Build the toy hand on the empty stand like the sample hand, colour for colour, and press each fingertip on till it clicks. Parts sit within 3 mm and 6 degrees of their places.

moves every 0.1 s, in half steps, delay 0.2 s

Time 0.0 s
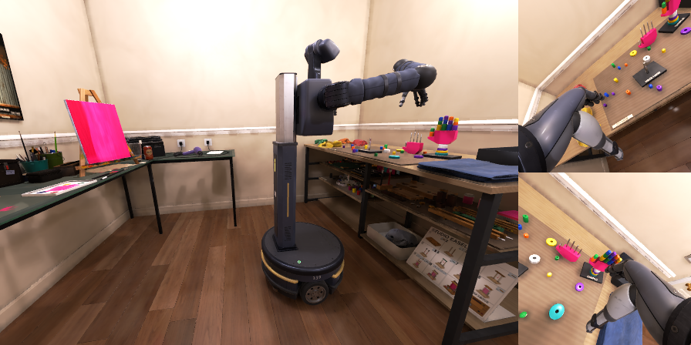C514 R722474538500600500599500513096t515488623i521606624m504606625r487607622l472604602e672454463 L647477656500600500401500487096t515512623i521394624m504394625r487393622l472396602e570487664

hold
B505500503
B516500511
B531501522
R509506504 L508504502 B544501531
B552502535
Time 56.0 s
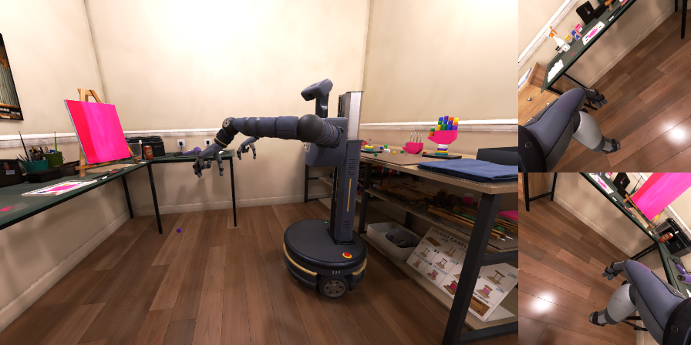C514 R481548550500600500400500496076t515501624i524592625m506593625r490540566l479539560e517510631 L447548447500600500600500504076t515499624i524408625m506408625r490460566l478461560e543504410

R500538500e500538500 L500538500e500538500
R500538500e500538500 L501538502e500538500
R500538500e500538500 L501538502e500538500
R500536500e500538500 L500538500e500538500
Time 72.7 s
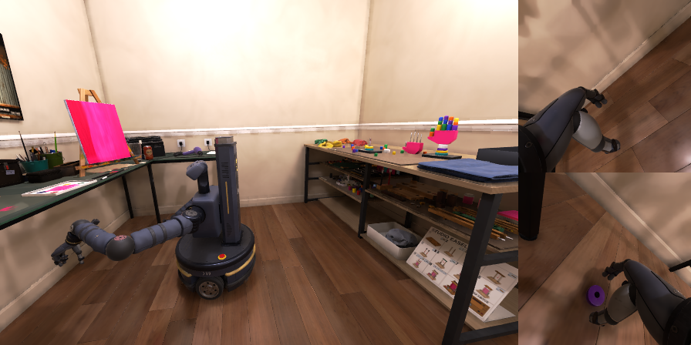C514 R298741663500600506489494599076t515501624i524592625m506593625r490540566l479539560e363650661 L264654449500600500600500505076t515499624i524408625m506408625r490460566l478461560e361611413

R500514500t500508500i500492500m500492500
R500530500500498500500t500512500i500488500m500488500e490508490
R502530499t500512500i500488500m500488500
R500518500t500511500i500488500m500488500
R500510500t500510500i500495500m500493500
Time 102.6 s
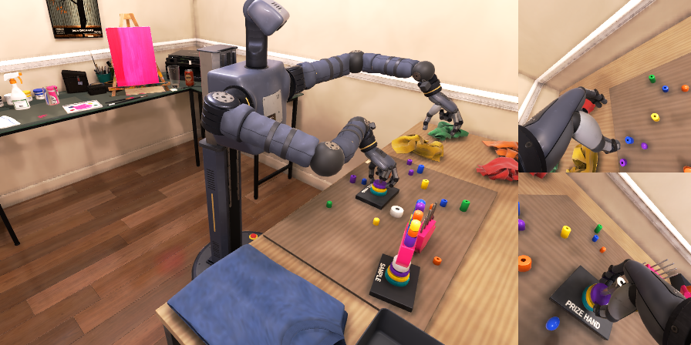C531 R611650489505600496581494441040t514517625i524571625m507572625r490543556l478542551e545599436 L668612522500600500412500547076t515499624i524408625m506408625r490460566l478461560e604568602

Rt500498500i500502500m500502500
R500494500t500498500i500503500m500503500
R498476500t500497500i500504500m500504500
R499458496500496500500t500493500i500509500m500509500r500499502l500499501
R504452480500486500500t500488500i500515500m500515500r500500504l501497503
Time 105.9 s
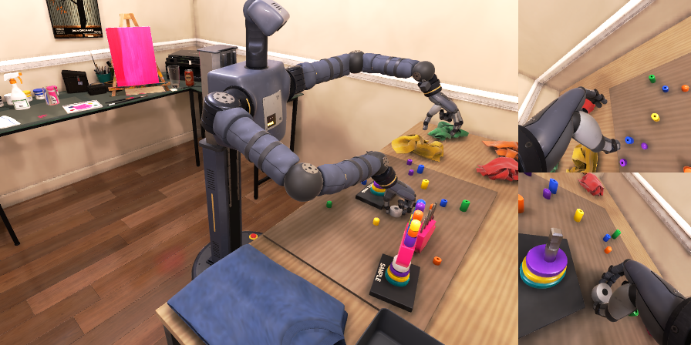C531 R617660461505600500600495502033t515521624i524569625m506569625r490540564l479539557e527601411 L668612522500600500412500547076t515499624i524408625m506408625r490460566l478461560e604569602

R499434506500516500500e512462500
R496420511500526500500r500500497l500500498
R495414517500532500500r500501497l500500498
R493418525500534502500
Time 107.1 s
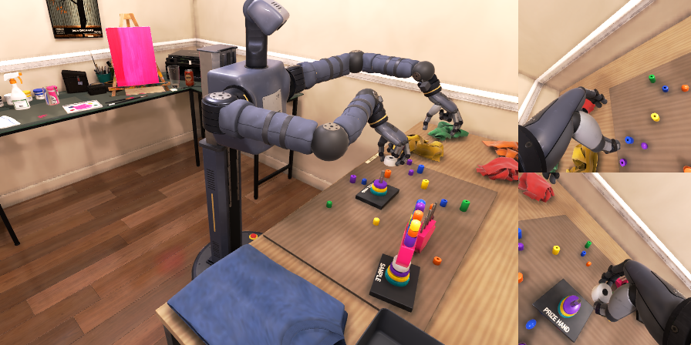C531 R610624486504600498583495445033t515521624i524568625m506569625r490542556l478541551e545582431 L668612522500600500412500547076t515499624i524408625m506408625r490460566l478461560e604569602

R497528508
R498516502 L498498498
R500508500
hold
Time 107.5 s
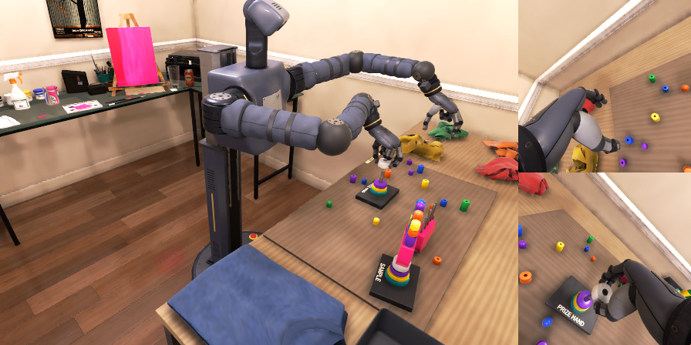C531 R610630489504600497581495441033t515521624i524568625m506569625r489542556l478542551e547582434 L668612522500600500412500547076t515499624i524408625m506408625r490460566l478461560e604568602

R500500500 L500500502
hold
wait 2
R502508500
R504518499
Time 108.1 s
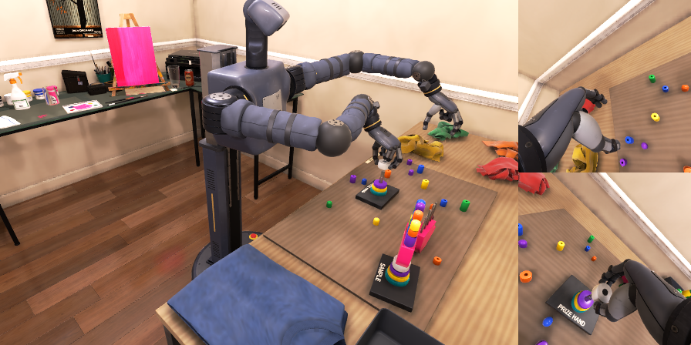C531 R610630489504600497581495441033t515521624i524568625m506569625r489542556l478542551e547583434 L668612522500600500412500547076t515499624i524408625m506408625r490460566l478461560e604568602

R502520498
R500516498
R500520500
R498528500
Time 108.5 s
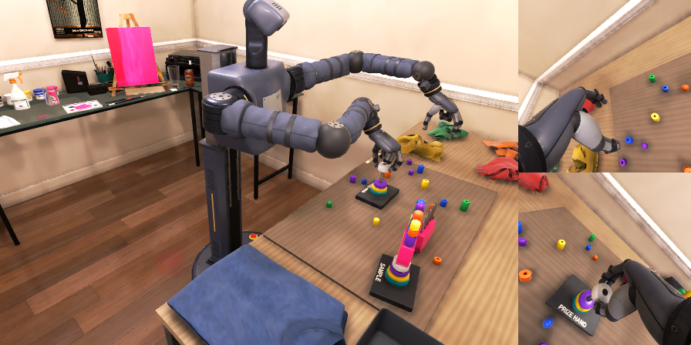C531 R610634489504600497581495441033t515521624i524568625m506569625r489542556l478542551e547585435 L668612522500600500412500547076t515499624i524408625m506408625r490460566l478461560e604568602

R498534500
R500540500
R500538500e495540503
R500530500e494536501
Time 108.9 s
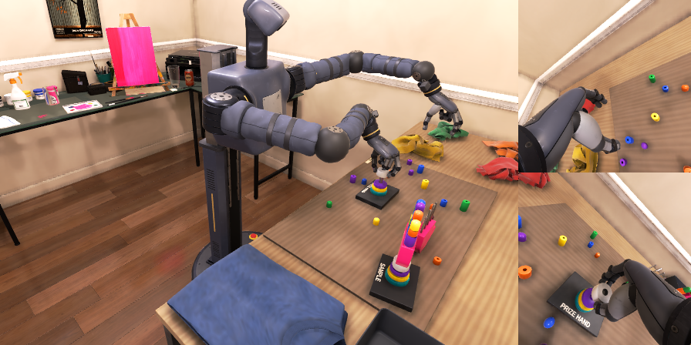C531 R610641489504600497581495441033t515521624i524568625m506569625r489542556l478542551e547589435 L668612522500600500412500547076t515499624i524408625m506408625r490460566l478461560e604568602

R500516500 L498500498
hold
R498500500
hold
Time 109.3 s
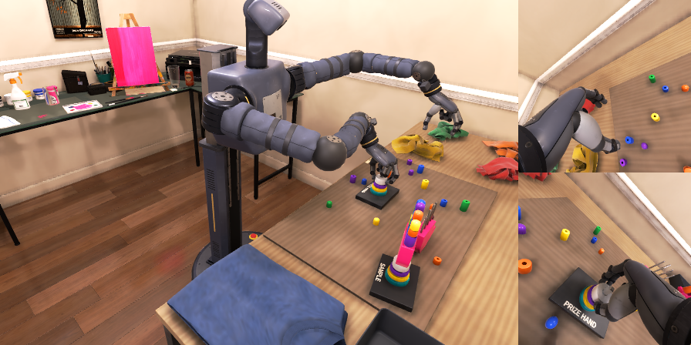C531 R610646489504600497581495441033t515521624i524568625m506569625r489542556l478542551e546594435 L668612522500600500412500547076t515499624i524408625m506408625r490460566l478461560e604568602

Rt501516497i499493499m500492498 L499500496t500496500i500505500m500504500
R500498500t500505499i500498499m500497499 L489500480m500505500
Rt500499500i500501500m500501500 L479502460498502500500t500496500i500505500m500505500
R500498500t500498500i500502500m500502500 L471506436496504501500t500496500i500505500m500505500
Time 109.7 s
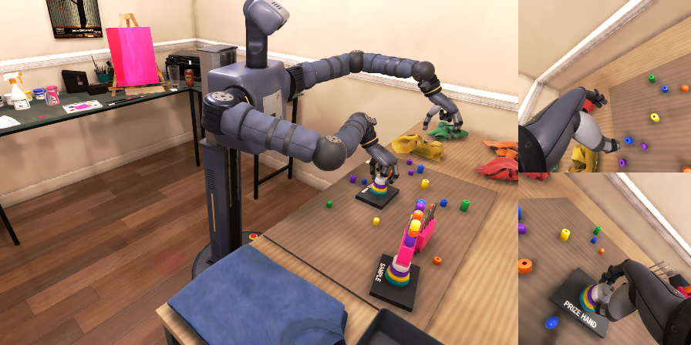C531 R610646489504600497581495441034t515521624i524569625m506569625r489542556l478542551e546594435 L667612520500600500412500547070t515496624i524412625m506411625r490460566l478461560e604568601

R500494500t500497500i500503500m500503500 L464508418493506505500t500496500m500504500
R498474498500498500500t500496500i500504500m500504500 L457508411491506506500t500496500m500503500
R496454499500494500500t500493500i500509500m500509500r500500502l501498502 L457508411491506504500i500502500e518494448
R492450501500482500500t500496500r500498506l501498505 L457508411491508504500t500491500i500505500m500505499r500499498l500500498e516494448
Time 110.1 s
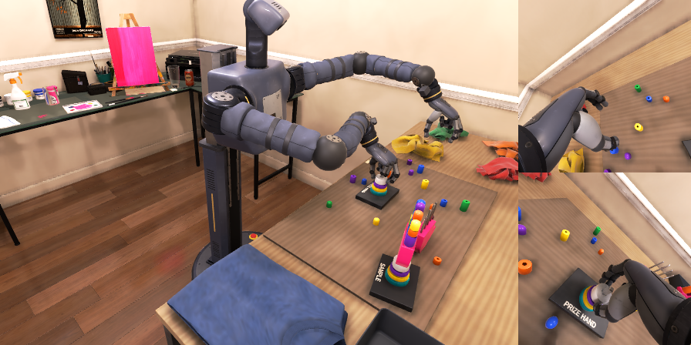C531 R610643489504600497581495442040t515517624i524572625m506573625r489542556l478542551e546593435 L659614503497600495413500550061t515492624i524416625m506416625r490460566l478461560e608568593

R486458501500470500500r500499505l500499504 L459508411489508506500t500497500i500502500m500502500r500499500l501500500e513498450
R482466499500466500500l500499503 L459510411489508506500t499500500i500499500m500499500
R476474498500464500500r500500502l500500502 L459512411489508506500t500503500r500500501l500500501
R472478497502464500500i500501500r500500502 L457510411489508506500
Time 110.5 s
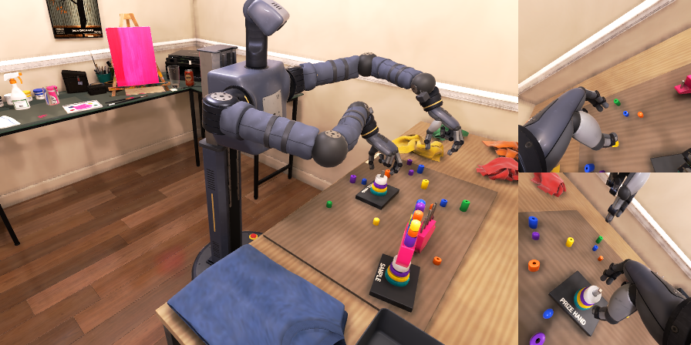C531 R608634489505600498591495459052t515513624i524580625m506580626r490541562l478540556e544588429 L650616483493599488417501555054t515487625i524419625m506418625r490460566l479461559e611568581

R470482499502464500500l501500502 L457512411489508504500t500501500
R467488500500464500500r500500502e473488460 L459512411489508504500e506506436
R465492500500464500500r500500502l500500502 L459516411491508506500e502504433
R465496500500464500500l500500502 L459518413489508506500
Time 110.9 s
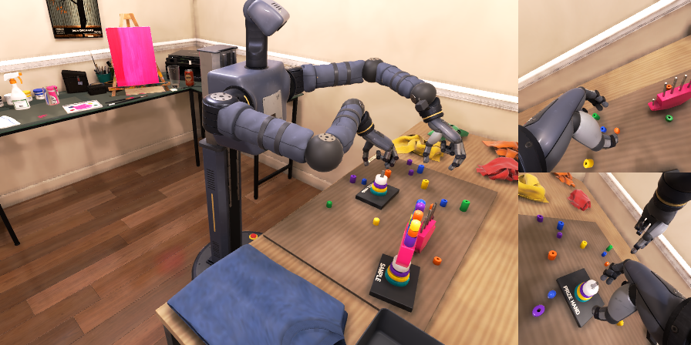C531 R601630489505600500599495486052t515513624i524580625m506580626r490541564l479539558e538586419 L641618463488597481420502560058t515489625i524417625m506416625r490460566l478461560e613570567

R465498500500464500500 L459522413489506504500
R465502502500464500500r500499501 L460528416489506504500
R465506502502466500500 L462534418489508506500
R465508500502466500500 L465546425491508504500e489534439
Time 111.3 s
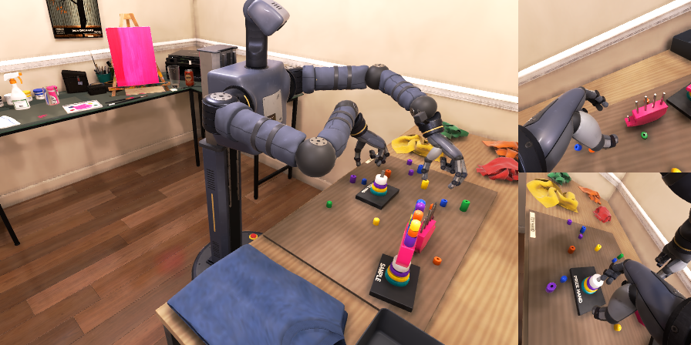C531 R593630489505600501599495514052t515513624i524580625m506580626r490541565l478539560e531586412 L631623443482595474424503564058t515489625i524417625m506416625r490460566l478461560e613575552

R467510500500464500500 L471558438493506503500e487530449
R467512502500464500500 L481556460493502503500
R469514503500464502500 L493546484
R469514504500464502500 L498528498
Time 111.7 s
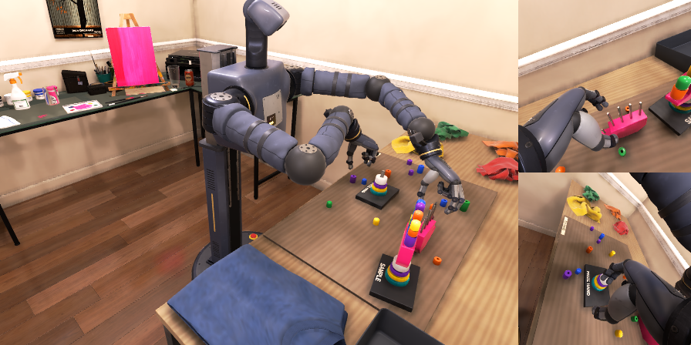C531 R586632489505600502592494540052t515513624i524580625m506580626r490540566l478539560e524587405 L625635429478593470426504568058t515489625i524417625m506416625r490460566l478461560e610582540

R469516503500464500500e475500481 L500512502
R469516501500464500500e479496484 L500504500
R467516500500466500500e479500484
R465518502502472500500e478506486
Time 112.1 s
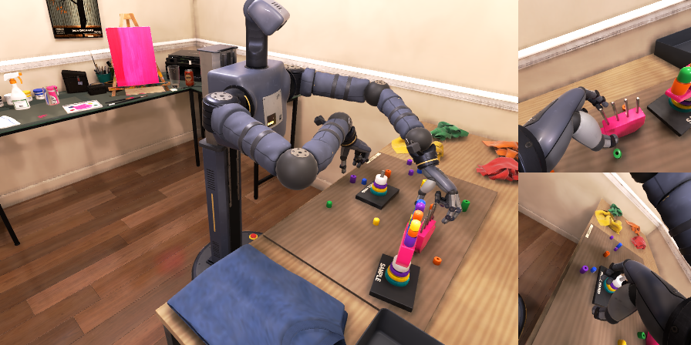C531 R579635489504600503577495564052t515513624i524580625m506580626r490540566l478539560e519587402 L625639429478592469426505567058t515489625i524417625m506416625r490460566l478461560e610584540

R465516502502478500500 L500498500
R477510502500488500500
hold
hold
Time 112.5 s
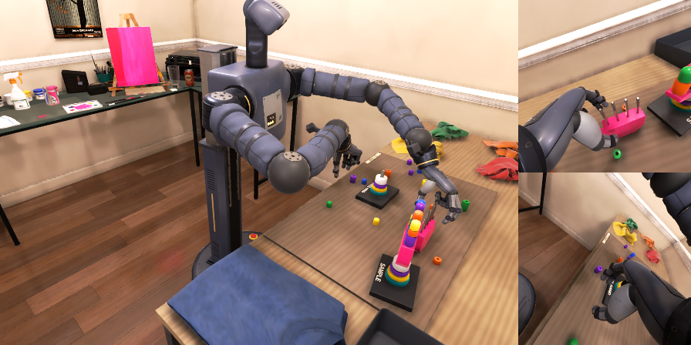C531 R572638490504600504565494576052t515513624i524580625m506580626r490540566l478539560e516588399 L625639428478593469426505567058t515489625i524417625m506416625r490460566l478461560e610584540

hold
R500500500
L500502500t500496500i500504500m500504500
L500516500t500488500i500512500m500512500
L500532500i500512500m500512500
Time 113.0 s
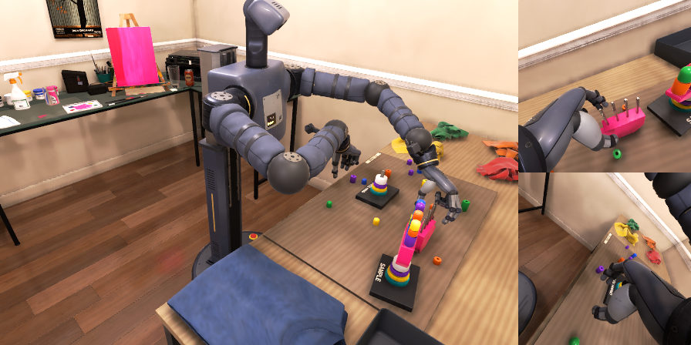C531 R572638490503600504565494576052t515513624i524580625m506580626r490540566l478539560e516588399 L625639428478593469426505567058t515489625i524417625m506416625r490460566l478461560e610584540

L500534500t500489500i500512500m500512500
L500524500t500490500i500510500m500511500
L500512502500502498500t500492500i500505500m500505500
Lt500496500i500504500m500505500
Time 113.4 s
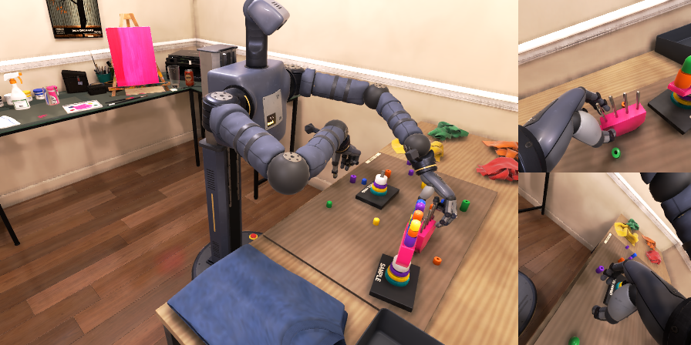C531 R572639490503600504565494575052t515513624i524580625m506580626r490540566l478539560e516588399 L625645428478593469426505567031t515477625i524431625m506430625r490460566l478461560e609588539

Lt500494498i499504499m500503499
Lt501481494i498511497m499510496r500500497l501500498
Lt503469487i498516494m499514493
Lt503470489r500500497l501500497
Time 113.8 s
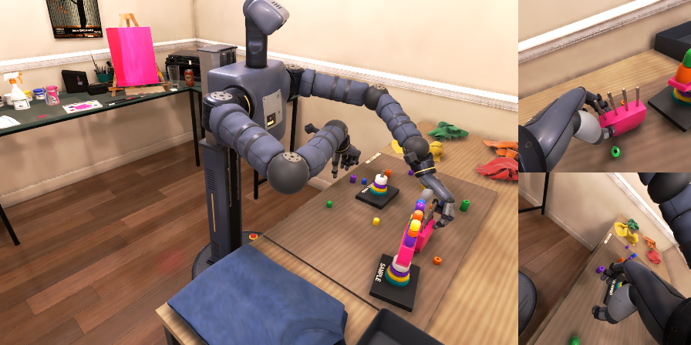C531 R572638490503600504565494575052t515513624i524580625m506580626r490540566l478539560e516588399 L625646429478593470427505568024t516474625i524434626m507434626r490460566l478461560e609588539

L502498500t503469488i498517495m499516494r500500497
L502492500t503467487i497518494m499516493r500500497l501500497
L500472500500498500500t503468487r500500497
L499448504t502472489i498515495m500514494r500500497l500500498
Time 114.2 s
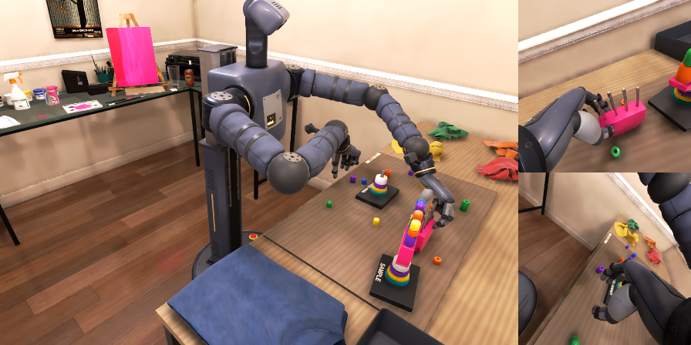C531 R572639490503600504565494575052t515513624i524580625m506580626r490540566l478539560e516588399 L625646429478593470427505568022t515472624i524435625m506435625r490460562l479461556e609588539

L499426518500500500500t502475491i498513496m500512495l500500498e510458524
L496414536t502477493m500511496r500499497l500500498e515450541
L492416555500500502500t502479493i498511496m500510496l500499498e515456564
L491426572t502480494i499511497e512462577
